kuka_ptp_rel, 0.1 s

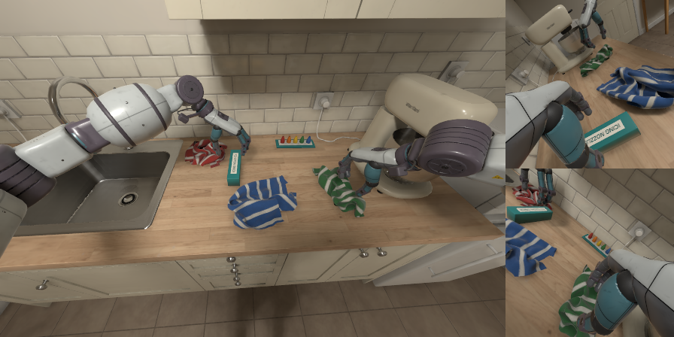R joints 71 92 -55 137 -118 55 -135, 522 -360 1030, 0 1 -100, 98 17 0, 57, tips 21 19 154, 30 97 154, 6 96 154. L joints 98 37 -74 91 104 -70 -44, 725 36 1025, 0 0 -100, 5 100 0, 76, tips 21 -10 153, 30 -106 155, 6 -106 154. Torso joints 483. Base. Head -5 45. Camera 194 -7 1450, 70 -6 -71, -9 -100 0

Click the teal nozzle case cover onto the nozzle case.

R: PTP_REL {A1 -0.04, A2 -0.02, A3 -0.04, A4 0.03, A5 -0.08, A6 0.01, A7 0.06}
L: PTP_REL {A1 -0.81, A2 -0.25, A3 -0.23, A4 -0.21, A5 -0.45, A6 0.56, A7 -0.54}
L: GRIP(76.3)
